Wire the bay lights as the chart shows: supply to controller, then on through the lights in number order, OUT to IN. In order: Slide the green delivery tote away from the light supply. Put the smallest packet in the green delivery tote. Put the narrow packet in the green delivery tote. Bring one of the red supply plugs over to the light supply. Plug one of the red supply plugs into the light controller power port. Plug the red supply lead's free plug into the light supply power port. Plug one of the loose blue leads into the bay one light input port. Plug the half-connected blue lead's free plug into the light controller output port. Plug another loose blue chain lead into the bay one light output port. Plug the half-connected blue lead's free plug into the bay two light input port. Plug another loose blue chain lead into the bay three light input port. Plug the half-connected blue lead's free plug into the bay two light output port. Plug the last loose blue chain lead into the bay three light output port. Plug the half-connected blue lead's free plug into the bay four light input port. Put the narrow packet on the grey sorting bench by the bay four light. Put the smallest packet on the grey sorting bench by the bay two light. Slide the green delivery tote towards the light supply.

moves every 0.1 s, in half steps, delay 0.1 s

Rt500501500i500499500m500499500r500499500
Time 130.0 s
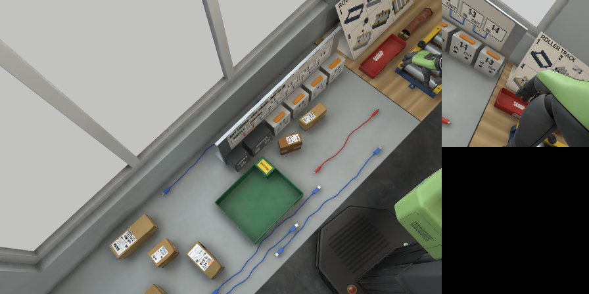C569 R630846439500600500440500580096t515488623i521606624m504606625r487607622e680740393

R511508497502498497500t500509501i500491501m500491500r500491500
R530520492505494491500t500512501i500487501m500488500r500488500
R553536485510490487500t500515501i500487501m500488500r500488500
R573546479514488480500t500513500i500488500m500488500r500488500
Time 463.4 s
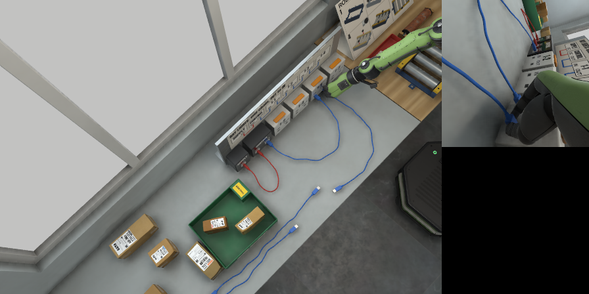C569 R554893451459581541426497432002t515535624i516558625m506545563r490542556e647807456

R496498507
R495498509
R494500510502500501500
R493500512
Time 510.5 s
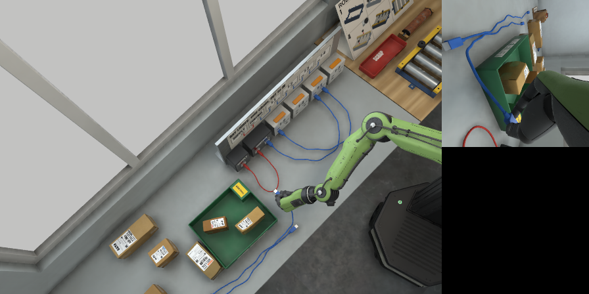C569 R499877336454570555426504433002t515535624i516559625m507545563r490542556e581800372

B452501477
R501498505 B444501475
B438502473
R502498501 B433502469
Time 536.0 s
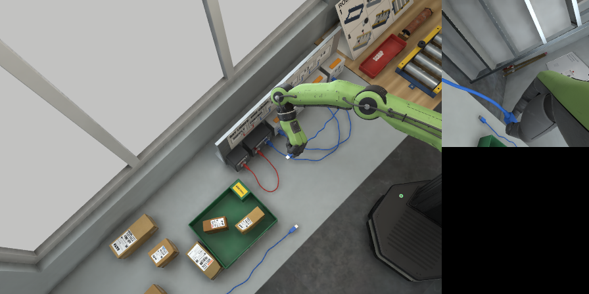C569 R510832361475588458558479421002t515535624i516559626m506545563r490542556e568771378

R502476501e501468503
R502486501e502484501
hold
R498498499
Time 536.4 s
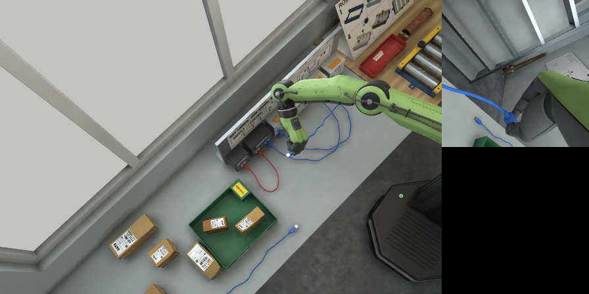C569 R510828361475588459558479421002t515535625i516559626m506545563r490542556e568767379

hold
hold
hold
Rt503519493i503483494r500501499
hold
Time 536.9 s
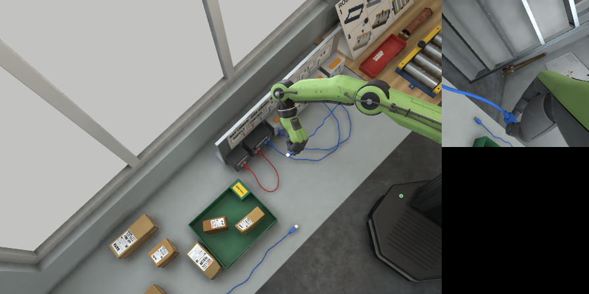C569 R510828361475588459558479421002t515535625i516559626m506545563r490542556e568767379

hold
B499500494
B496500479
R501500503 B493500462
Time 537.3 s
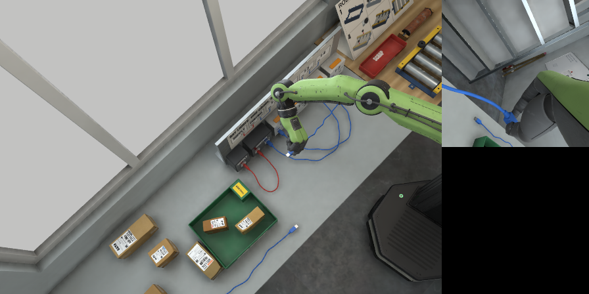C569 R510828363475588459557480421002t515536624i516560626m506545563r490543555e570767381

B491500452
R504500509 B492500457
B495500473
R499498495500500500500
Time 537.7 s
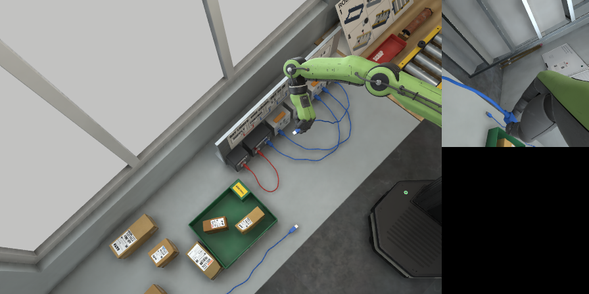C569 R520828387470587462547479414002t515536624i516560626m506545563r490543555e580767396

R494498487
hold
hold
hold
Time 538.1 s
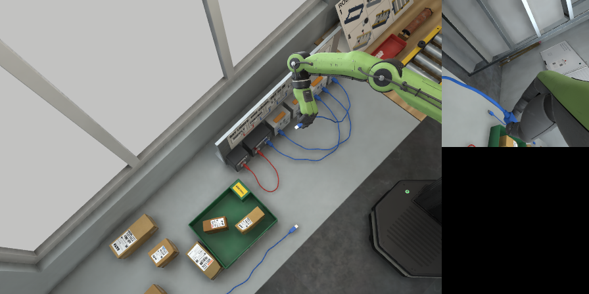C569 R519828386469588463547479414002t515536624i516560626m506545563r490543555e580767396

hold
hold
hold
hold
